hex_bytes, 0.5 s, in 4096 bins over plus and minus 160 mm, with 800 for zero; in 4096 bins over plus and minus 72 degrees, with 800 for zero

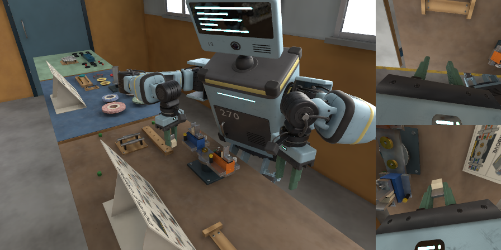R -84 534 883, -2 100 0, -66 -1 -75, 24. L 252 472 560, 0 100 -1, -38 1 92, 43. Base. Camera 701, -2 47 88, 100 3 0

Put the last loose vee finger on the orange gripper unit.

CB850F70180780891FFF38008008008008008009CF800800800
